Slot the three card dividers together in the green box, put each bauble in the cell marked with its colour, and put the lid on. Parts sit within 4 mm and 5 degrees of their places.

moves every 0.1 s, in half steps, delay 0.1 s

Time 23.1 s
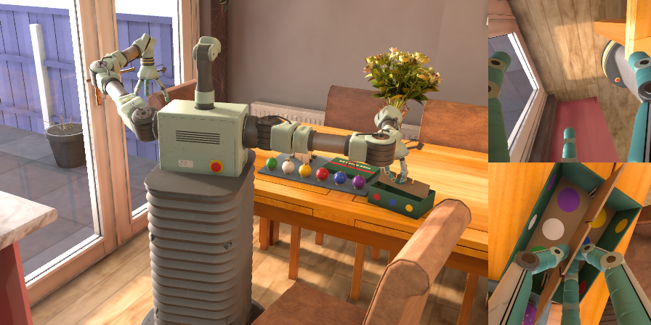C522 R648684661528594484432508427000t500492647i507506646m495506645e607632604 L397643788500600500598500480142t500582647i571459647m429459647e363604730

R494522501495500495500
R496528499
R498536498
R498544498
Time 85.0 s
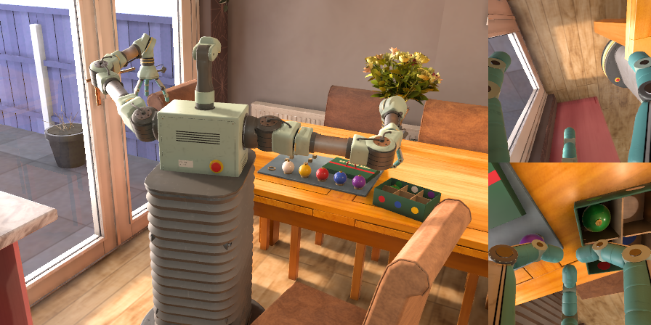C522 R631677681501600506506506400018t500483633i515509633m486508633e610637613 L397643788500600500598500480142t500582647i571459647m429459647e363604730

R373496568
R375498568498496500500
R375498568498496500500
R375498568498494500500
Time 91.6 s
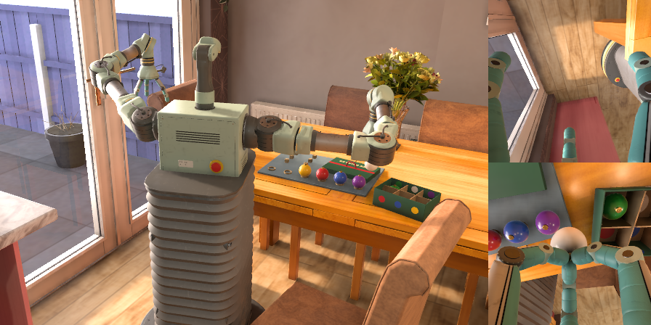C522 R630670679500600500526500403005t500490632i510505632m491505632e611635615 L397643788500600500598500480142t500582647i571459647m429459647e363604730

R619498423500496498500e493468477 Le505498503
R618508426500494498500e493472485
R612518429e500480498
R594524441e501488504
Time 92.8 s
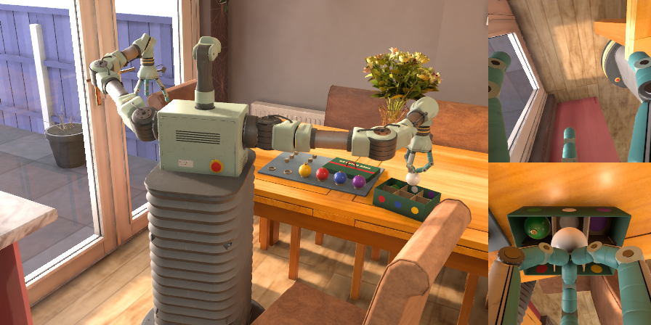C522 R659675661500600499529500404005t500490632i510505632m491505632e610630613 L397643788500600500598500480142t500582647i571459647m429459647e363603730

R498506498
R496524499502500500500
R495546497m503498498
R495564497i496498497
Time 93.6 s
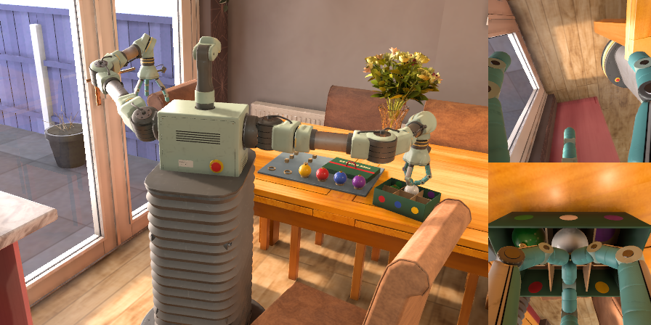C522 R659690661500600500530500404005t500490633i510505632m491505632e610633611 L397643788500600500598500480142t500582647i571459647m429459647e363603730

R498526498t500501499i498499499m502499499
Rt500500499i500500501m501500500
R498504498t500498500i501501500m499501500
Rt500497500i503502500m497502500
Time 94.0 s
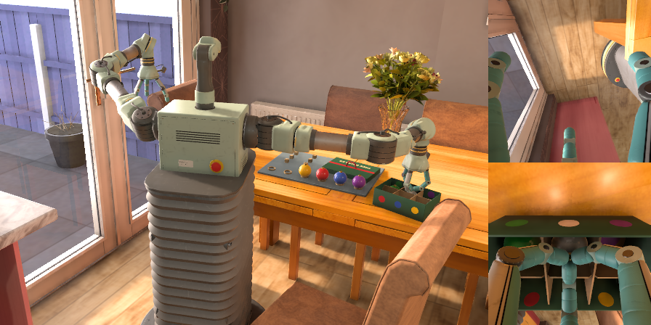C522 R659694661500600500529500404005t500490632i510505633m491505632e610633610 L397643788500600500598500480142t500582647i571459647m429459647e363603730

Rt500496501
R498496498i502501500
Rt500497500
Rt500498500
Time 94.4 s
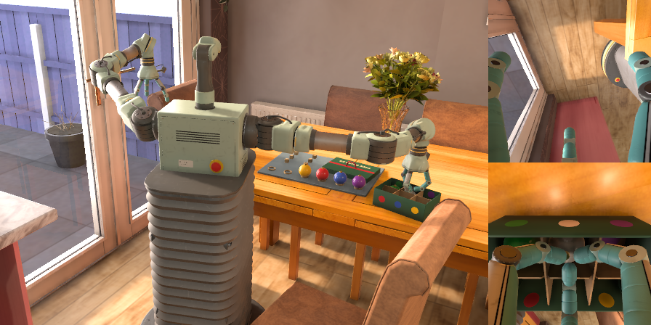C522 R659694661500600500529500404012t500486632i513507632m488507632e610633610 L397643788500600500598500480142t500582647i571459647m429459647e363603730

hold
hold
hold
hold
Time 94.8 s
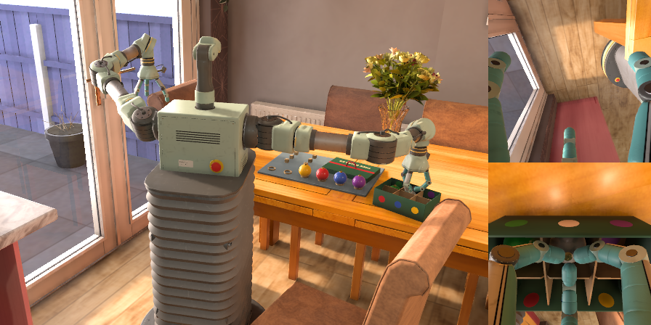C522 R659694661500600500529500404013t500485632i513507632m488507632e610633610 L397643788500600500598500480142t500582647i571459647m429459647e363603730

Rm499501500
hold
hold
hold
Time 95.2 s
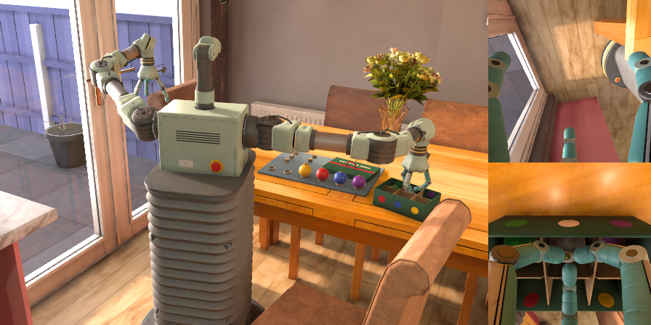C522 R659694661500600500529500404013t500485632i513507632m487507632e610633610 L397643788500600500598500480142t500582647i571459647m429459647e363603730

hold
hold
hold
hold
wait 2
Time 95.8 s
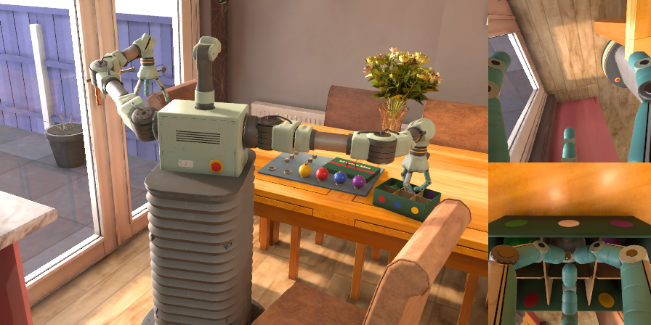C522 R659694661500600500529500404013t500485632i513507632m487507633e610633610 L397643788500600500598500480142t500582647i571459647m429459647e363603730

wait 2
R498470498
R494442501t500498500i502502500m498501500e501496504
R478412513500504500500e501494506
R454400525500508500500i502501500
R423418546500514500500
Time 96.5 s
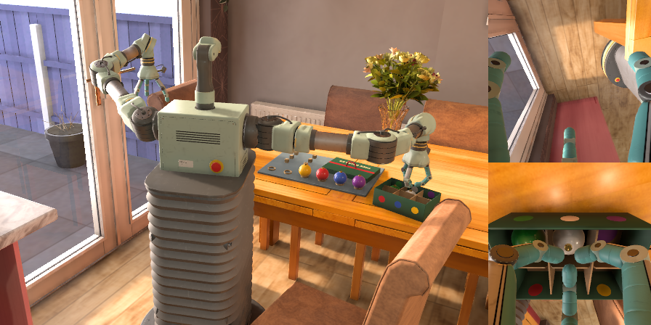C522 R658685662500600500529500404017t500483632i514508632m486508633e610632610 L397643788500600500598500480142t500582647i571459647m429459647e363603730

R396450561500520500500
R379478571500524500500
R370490577500526500500
R368496577500526500500e512508528
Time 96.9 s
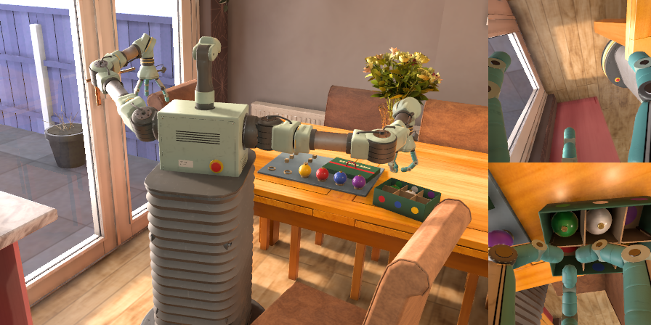C522 R642677672501600500518500402018t500483632i515508633m485508633e610632610 L397643788500600500598500480142t500582647i571459647m429459647e363603730

R368496577500524502500e516508542
R368496577500524502500e519504553
R368496577500526502500e519498564
R368498577500526502500
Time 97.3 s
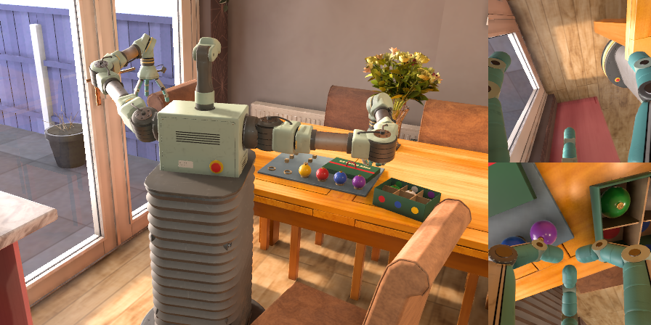C522 R621677685501600500505500400018t500483632i515508633m485508633e612633618 L397643788500600500598500480142t500582647i571459647m429459647e363603730

R368498577500526500500
R368498577500526500500
R368498577500526500500
R370498577500526502500e505482619
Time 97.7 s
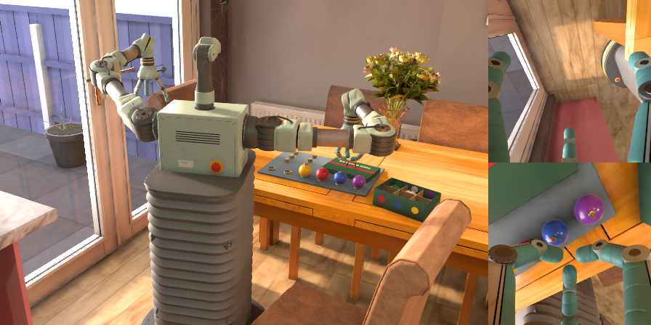C522 R600677698501600500490500400018t500483632i515508633m485508633e614631632 L397643788500600500598500480142t500582647i571459647m429459647e363603730

R370500577500526502500e501480626
R372512576500526502500
R379526571500526502500
R399536557500522502500
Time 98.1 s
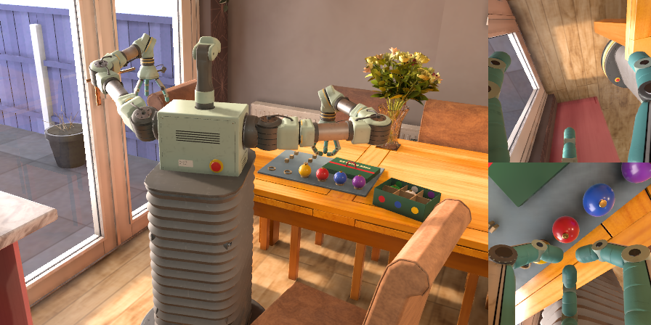C522 R580678710501600499477500403018t500483632i515508633m485508633e614629653 L397643788500600500598500480142t500582647i571459647m429459647e363603730

R423538542500518502500
R454528523
R476514511502506500500
hold
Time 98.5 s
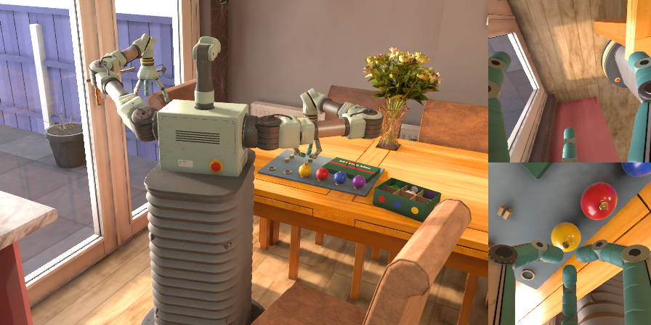C522 R568684717500600499468499405018t500483632i515508633m485508633e612631664 L397643788500600500598500480142t500582647i571459647m429459647e363603730

hold
hold
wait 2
R502498498
R504500497
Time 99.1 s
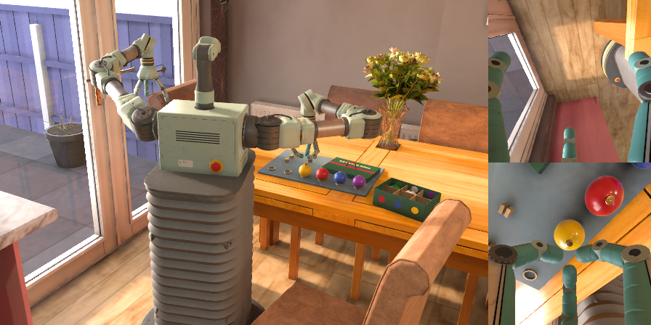C522 R567684718500600500467500406018t500483632i515508633m485508633e612631664 L397643788500600500598500480142t500582647i571459647m429459647e363603730

hold
hold
hold
hold
R500510500
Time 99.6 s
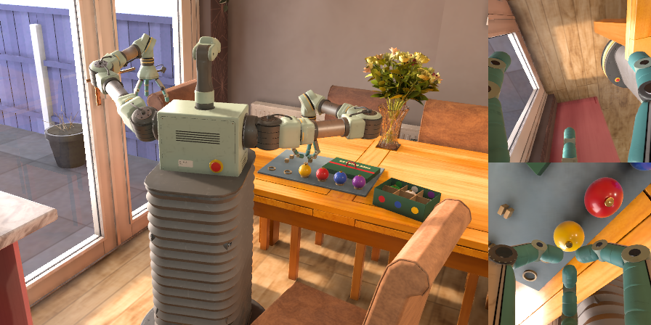C522 R568685718500600500467500406018t500483632i515508633m485508633e612631663 L397643788500600500598500480142t500582647i571459647m429459647e363603730

R498524500
R498536500
R498538498
R500534498
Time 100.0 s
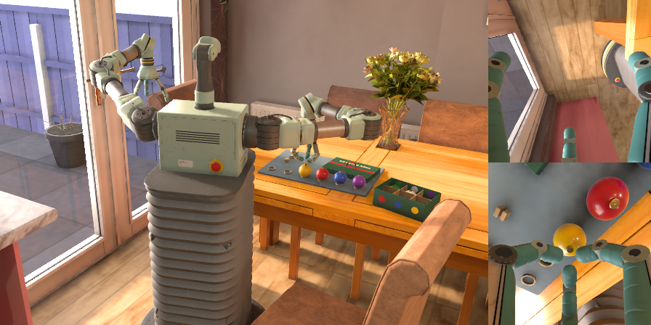C522 R567690718500600500467500406018t500483632i515508633m485508633e612633664 L397643788500600500598500480142t500582647i571459647m429459647e363603730

R500526498
R500516498
hold
hold
